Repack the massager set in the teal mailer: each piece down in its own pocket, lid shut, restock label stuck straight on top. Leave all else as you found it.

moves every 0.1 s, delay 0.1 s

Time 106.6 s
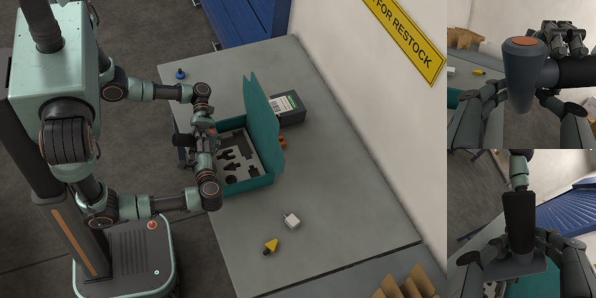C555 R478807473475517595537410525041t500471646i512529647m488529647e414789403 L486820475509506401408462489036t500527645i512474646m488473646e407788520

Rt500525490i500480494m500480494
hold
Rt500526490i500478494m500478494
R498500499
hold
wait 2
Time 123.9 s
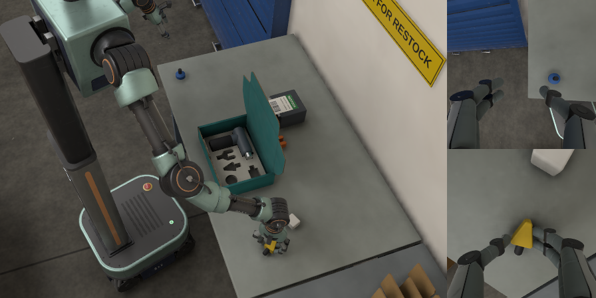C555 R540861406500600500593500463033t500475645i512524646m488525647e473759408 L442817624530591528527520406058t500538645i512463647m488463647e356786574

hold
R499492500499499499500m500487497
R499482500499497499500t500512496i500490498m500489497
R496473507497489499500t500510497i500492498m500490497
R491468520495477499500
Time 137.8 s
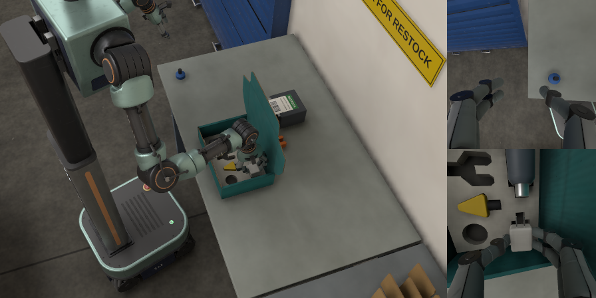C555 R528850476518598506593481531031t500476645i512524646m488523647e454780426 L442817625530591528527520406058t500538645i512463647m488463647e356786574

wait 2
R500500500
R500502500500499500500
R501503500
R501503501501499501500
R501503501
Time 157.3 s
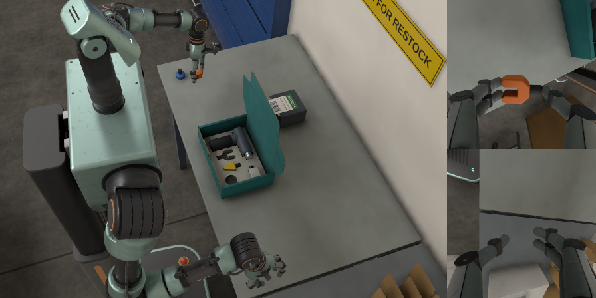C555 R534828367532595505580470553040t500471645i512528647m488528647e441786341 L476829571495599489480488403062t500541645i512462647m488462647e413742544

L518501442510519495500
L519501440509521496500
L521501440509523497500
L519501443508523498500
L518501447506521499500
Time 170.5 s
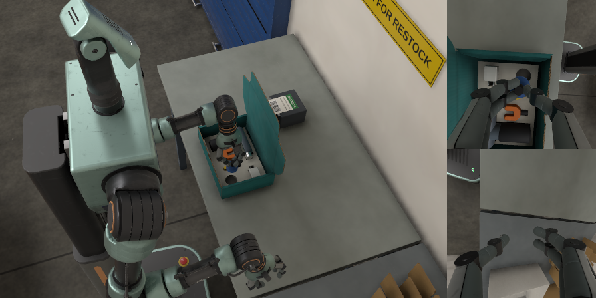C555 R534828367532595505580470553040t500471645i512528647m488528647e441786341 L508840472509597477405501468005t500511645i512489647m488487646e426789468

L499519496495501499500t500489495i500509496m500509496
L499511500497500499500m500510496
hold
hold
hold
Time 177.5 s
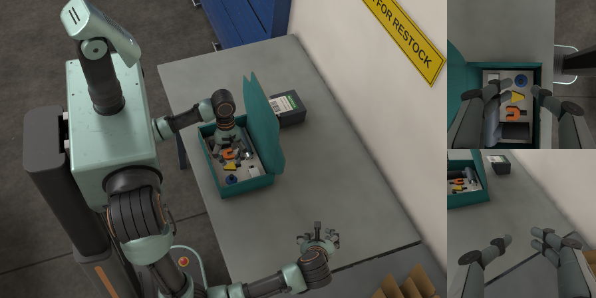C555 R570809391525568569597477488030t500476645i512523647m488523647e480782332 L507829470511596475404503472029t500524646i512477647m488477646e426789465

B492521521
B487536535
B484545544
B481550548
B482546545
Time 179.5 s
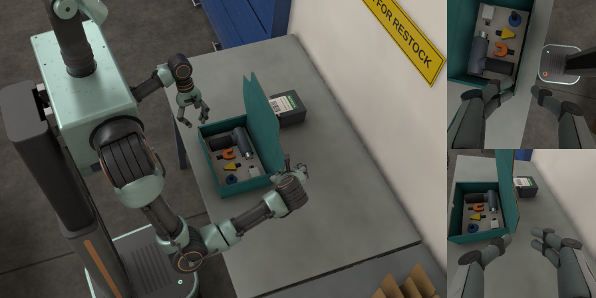C555 R553809446510568573597478508030t500476645i512523647m488523647e476782369 L477825511519596479412508453029t500524646i512477647m488477646e396789489

L525460506505503485500
L529455506505503484500
L530453506504504484500
L530452507504505485500
L530454508502505486500
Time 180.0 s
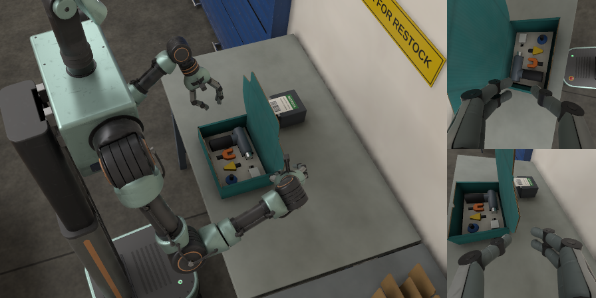C555 R553809446510568573597478508030t500476645i512523647m488523647e476782369 L493803514544588485415535461029t500524646i512477647m488477646e404789489

L532454509501505487500
L533457510500506489500
L537460511499506491500
L540465512497506493500
L539474512496506497500
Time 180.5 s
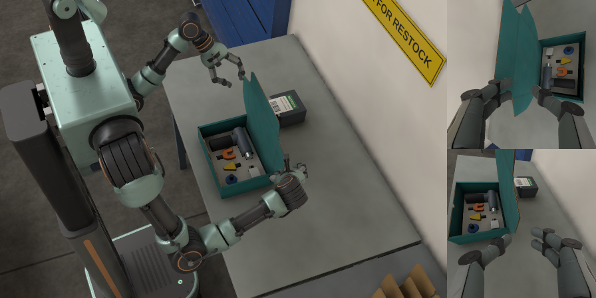C555 R552809446510568573597477508030t500476645i512523647m488523647e476782369 L512779519559578480420552469029t500524646i512477647m488477646e421786503

L535484511494506500500
L525494508494506502500
L514501505494505503500
L505502502496502502500
hold
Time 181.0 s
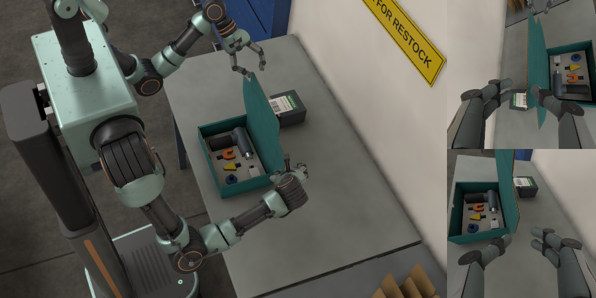C555 R553809446510568573597478508030t500476645i512523647m488523647e475782369 L527775524554577466416547473029t500524646i512477647m488477646e436777517

L499499499500500500500
hold
hold
hold
hold
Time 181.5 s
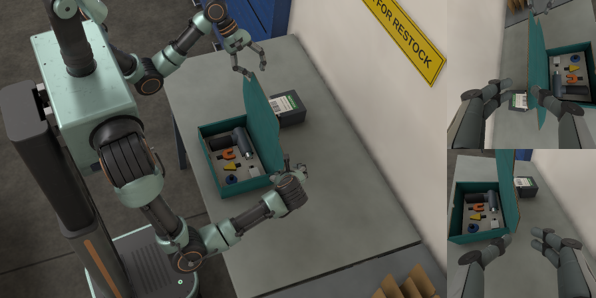C555 R552809446510568573597477508030t500476645i512523647m488523647e476782369 L527775523554577465416547472029t500524646i512477647m488477646e437777518

hold
L498499500
hold
hold
L498499500
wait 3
L499506501
L500514502500500501500
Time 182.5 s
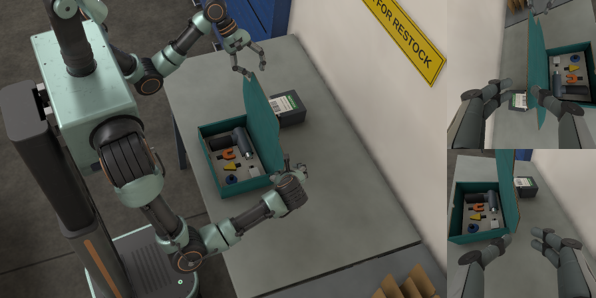C555 R552809446510568573597478508030t500476645i512523647m488523647e476782369 L527775524554577465416547472029t500524646i512477647m488477646e437777518

L500518501
L499518500t500496500i500504500m500504500
L498518500t500495500i500505500
L499515500t500495500i500505500m500505500
L499510500t500495500i500505500m500505500
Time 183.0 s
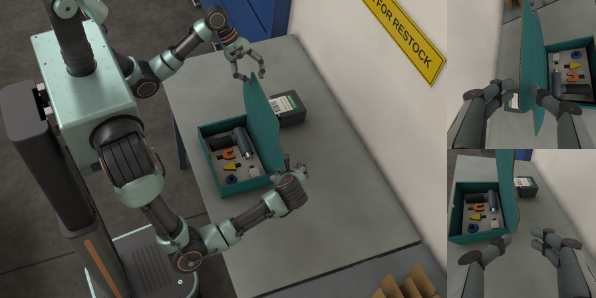C555 R552809446510568573597478508030t500476645i512523647m488523647e476782369 L527785524553577465416546472023t500520646i512481647m488480646e433779516

L499505500t500495500i500505500m500505500
Lt500495500i500505500m500505500
Lt500495500i500505500m500505500
Lt500495500i500505500m500505500
Lt500495500i500505500m500505500
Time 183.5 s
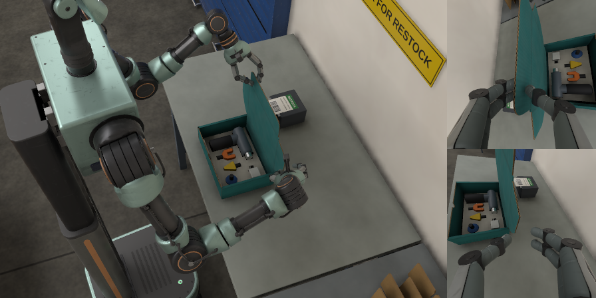C555 R552809446510568573597478508030t500476645i512523647m488523647e476782369 L527787524553577465416546472009t500513646i512487647m488487646e432780516

Lt500495500i500505500m500505500
Lt500500499i500500499m500505500
Lt500500499i500500499m500505500
Lt500495498i500505498m500502499
Lt500488496i500511497m500506497
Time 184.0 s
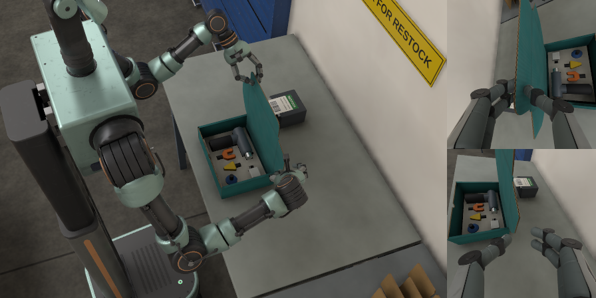C555 R552809446510568573597477508030t500476645i512523647m488523647e476782369 L527787524553577465416546472003t500511645i512488647m488494647e432780516

Lt500481492i500516494m500510494
L496500499501500494500t500481490i500517493m500512494
L491501497504501485500i500517492
L487502496507501478500
L486503496508500475500t500483491i500518492
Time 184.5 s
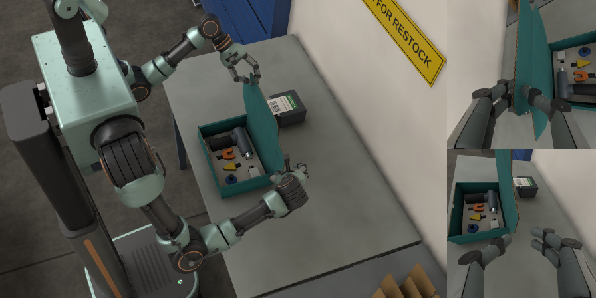C555 R553809446510568573597478508030t500476645i512523647m488523647e476782369 L526788523564570468423559475000t500508645i512489647m488495645e426783514

L487504496508500474500
L489506496508500474500i500520491
L489509496509500474500
L487511495509500474500t500484492i500522489
L486516495507500479500
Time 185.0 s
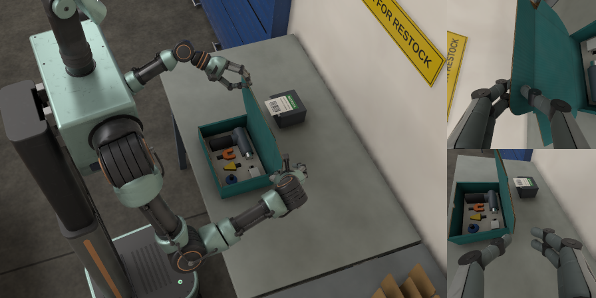C555 R552808446510568573597477508030t500476645i512523647m488523647e476782369 L520790521590537476459590486000t500507644i512486649m488494646e398789507

L486521496505499486500
L488526497503500493500t500486493i500524489m500514493
L492530498502500498500
L496532500t500494497i500511496m500509496
L500531501t500499500i500496502m500502500
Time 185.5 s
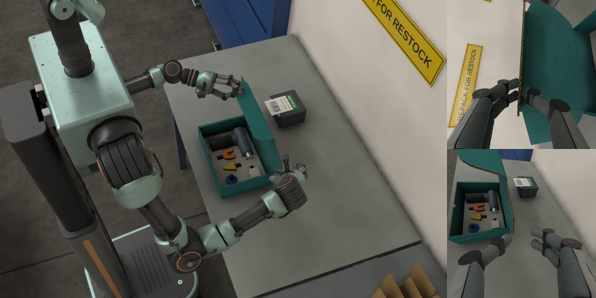C555 R552808445510568573597477508030t500476645i512523647m488523647e476782370 L514799519596520479478597492000t500506644i512492646m488490647e385788502

L500524500t500500499i500493502m500501500
L498515498t500501499i500492501m500503499
L494503497t500503499i500494500m500506497
L489492496t500508500i500494500m500505497
L486484497t500508501i500498499m500506496
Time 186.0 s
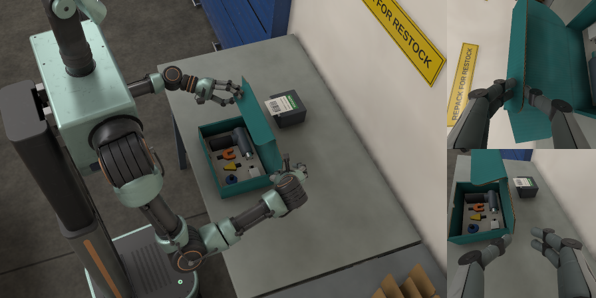C555 R552809446510568573597477508030t500476645i512523647m488523647e476782370 L512805519596520479478597493009t500508644i512483648m488480649e384788500

L485481500t500507501i500501499
L485481504m500505497
L486482508m500504498
L487486513497500502500t500508501i500495500m500496499
L489489519492500505500m500493500
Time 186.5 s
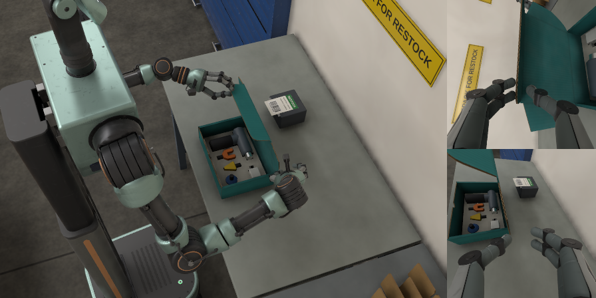C555 R552809446510568573597477508030t500476645i512523647m488523647e476782369 L505795521595521479477597492016t500517645i512483647m488485645e375785505

L492495528487500510500m500492500
L496501537483501516500t500503500m500495501
L501507544481501521500i500499499m500498501
L505510548480500525500
L510513547480500528500m500500501
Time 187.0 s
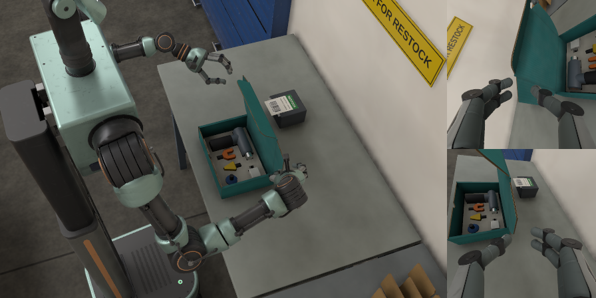C555 R552808446510568573597477508030t500476645i512523647m488523647e476782369 L503796540586540469451580466029t500524646i512478647m488477646e375777533

L515515542481501529500
L519516532483501528500
L522517519487501525500
L521515508491502520500
L516510499495502514500
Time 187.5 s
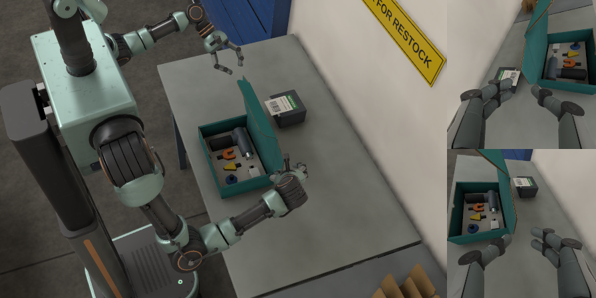C555 R553809446510568572597478508030t500476645i512523647m488523647e476782369 L513806558559564451421534449030t500524646i512477646m488477647e407774544

L509506496498501508500
L503502497499500503500
L499500499500500501500
hold
hold
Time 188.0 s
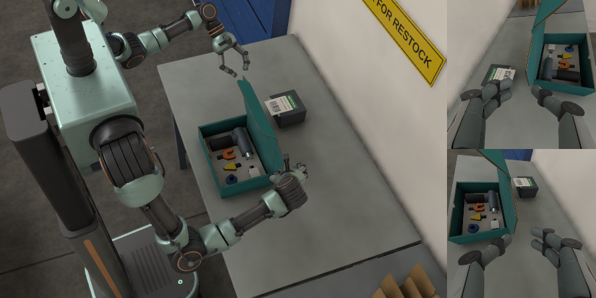C555 R552808446510568573597477508030t500476645i512523647m488523647e475782369 L516809557551568447417523449030t500524646i512477646m488477647e420772543

L500499499
hold
hold
hold
hold
R495501507500500499500 L500501492501500499500
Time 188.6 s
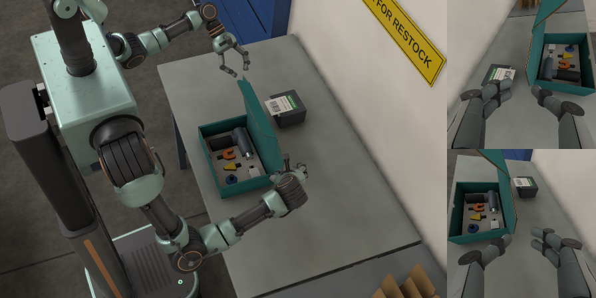C555 R552808446510568573597477508030t500476645i512523647m488523647e476782369 L516809557551568447417523449030t500524646i512477646m488477647e421772542

R492504516500500498500 L502504485501500498500
R491505520500500498500 L504506481
R493505519t500504500i500496500m500496500 L505505481t500495500i500503500m500504500
R494505517i500495500m500495500 L506505482i500504500m500505500
R495504515t500505500i500495500m500495500 L506504484t500495500i500504500m500505500
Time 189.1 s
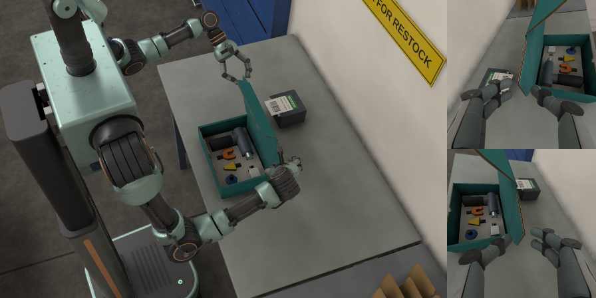C555 R549811455512568572597475508027t500477645i512522647m488522647e472785377 L518811548552568448417525450026t500522646i512478646m488478647e420775538

R497502509t500505500i500495500m500495500 L503502489t500495500i500504500m500505500
R497501505t500504500i500495500m500495500 L501501493t500495500i500504500m500505500
Rt500505500i500495500m500495500 Lt500495500i500504500m500505500
Rt500504500i500495500m500495500 Lt500495500i500504500m500505500
Rt500504500i500495500m500495500 Lt500495500i500504500m500505500
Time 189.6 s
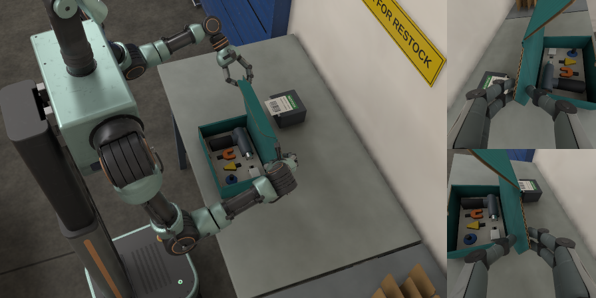C555 R548813459511568572597475508013t500484645i512514647m488514647e470786383 L520813544552567448417525449012t500515646i512484646m488486647e421777534

Rt500505500i500495500m500495500 Lt500495500i500504500m500505500
Ri500495500m500495500 Lt500495500i500504500m500506500
Rt500505500i500494500m500494500 Lt500495500i500504500m500506500
Rt500505500i500494500m500494500 Lt500500499i500504501m500506500
Rt500501500i500499499m500499499 Lt500500499i500504500m500501499
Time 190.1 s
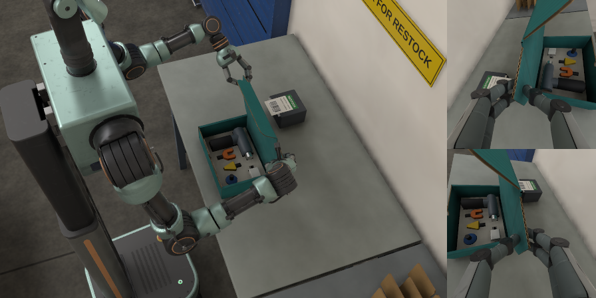C555 R548813459511568572597475508001t500490646i512508647m488508647e470786383 L520813544552568448417525450001t500509646i512490646m488491648e421777534

Rt500506497i500495497m500495497 L499499499i500505500
Rt500512494i500490495m500490495 Lt500495498i500502499m500505498
R496500499500506502500t500517491i500486494m500486494 L496499497499495502500t500488495i500506497m500510496
R491500499500515506500i500487494m500487494 L491499494498485505500t500483492i500510494m500514494
R486500499500522509500i500487494m500486494 L488499491496478508500t500482491i500512494m500515493
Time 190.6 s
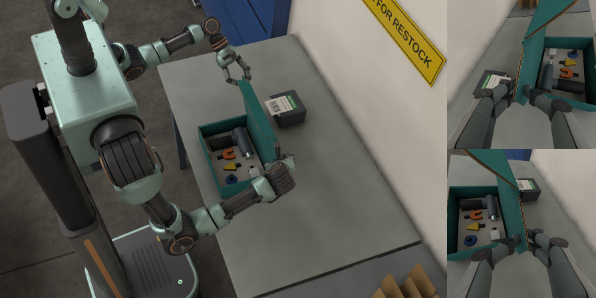C555 R547813459514568572598478501000t500492645i512506646m488507647e469786383 L519813544553568450420522444000t500509645i512493646m488493647e420777534

R483500500500525511500 L487499489494475509500i500511495m500516493
R483500503501524514500i500489495m500485493 L489499487490477510500t500484492
R486500506505520518500 L492498486485481511500i500510496m500518492
R488500508509517521500 L495499486480483511500
R488500508512515521500 L497500485478484509500
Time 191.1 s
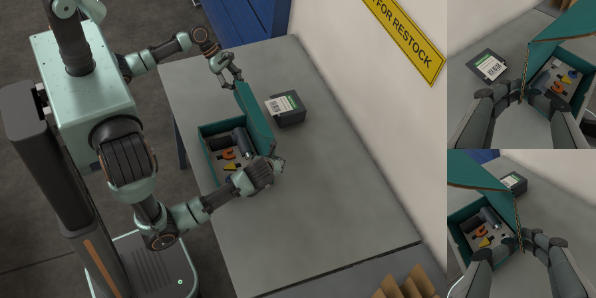C555 R540813459524571566592504462000t500492645i512506646m488507646e456789387 L513813539557572461447496415000t500508645i512494646m488492647e409782528

R488501509515515520500 L497500484477485507500
R489502510517515517500 L498501484477485504500
R490502511519516514500t500509496i500495498m500493498 L500502484476484500500t500491496i500505498m500508497
R490502513520516512500t500502499i500500501m500500501 L501502483476484497500t500498499i500501500m500501500
R490502516522517509500t500501499i500501500m500500501 L502502480477484494500t500499499i500499500m500500501
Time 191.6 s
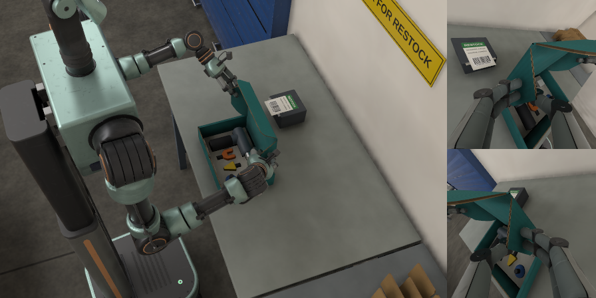C555 R535813463526558577571543444003t500488647i512507646m488510646e450789384 L512813533566559453476458413003t500512647i512492646m488490647e403783527

R491501518523518506500t500501498i500500499m500498499 L504500478478483491500t500499498i500499499m500502499
R491498514518513504500t500501498i500499498m500496498 L502498482483488492500t500498498i500501499m500504498
R492495506508503502500t500499497i500501498m500497497 L498496490492497496500t500501497i500500498m500504497
R496494498498492501500t500495497i500504497m500498496 L496494498501508501500t500504497i500496498m500502496
R499494490490484500500t500495497i500504497 L494494505509516506500t500505497i500496498m500503496
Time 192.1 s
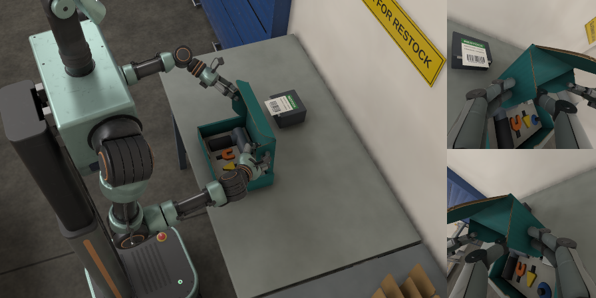C555 R532813468540543581556559442023t500481646i512518647m488523648e436788388 L512813528580543457488442420022t500519647i512482647m488477649e393786520

R498494484486483498500t500495499i500504499m500497497 L490494510513517507500t500505498i500496499m500503497
R494495480487486496500t500499501i500502501 L484495511513514505500t500502500i500498500m500503498
R489496480490489495500i500500501m500497499 L480495510511511502500t500500501i500500501m500503499
R486496480491492496500 L478495508509508501500m500503499
R492496481492493495500t500495500i500505500m500505500 L483496511510507501500t500505501i500495501m500496500
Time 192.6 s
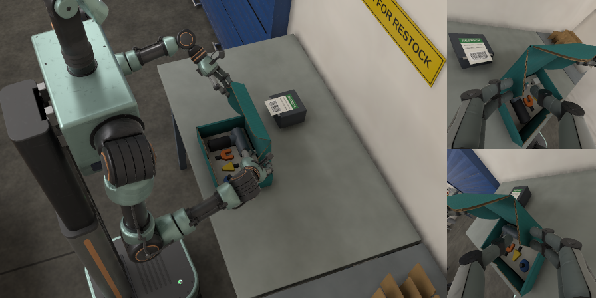C555 R529811459522559577573542447027t500477645i512522646m488521645e445788379 L504811533563560451472459413027t500523645i512478646m488479645e395782530

R505498482492491492500m500506501 L494498517512508499500m500494500
R520500482490489488500 L505500525516511497500t500505500m500494501
R531502480488487484500 L514502533520514495500
R536503483488485481500m500502501 L520501534522515492500
R536503489489484479500 L523501528522516490500m500499501
